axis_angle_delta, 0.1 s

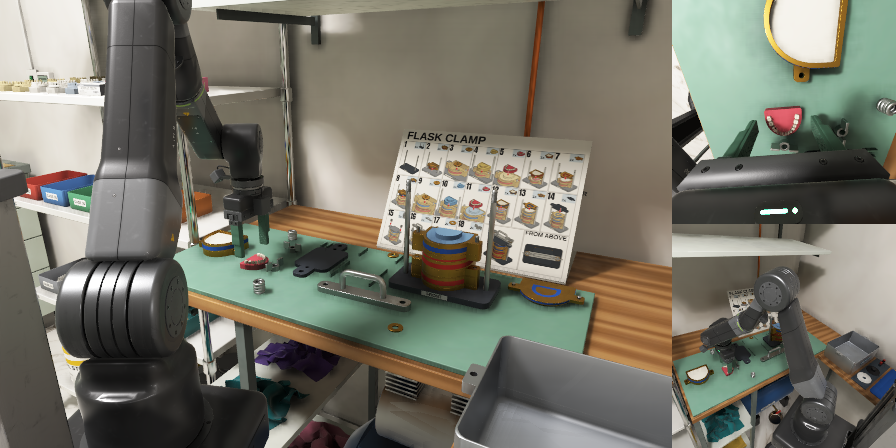R 533 30 55, 0 0 -100, 96 -29 0, 75. Base. Camera -401 -358 448, 92 20 -33, 20 -98 -2

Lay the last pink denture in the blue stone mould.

position: 0.0 0.0 -2.2; rotation: -0.20 0.98 0.00 0.1
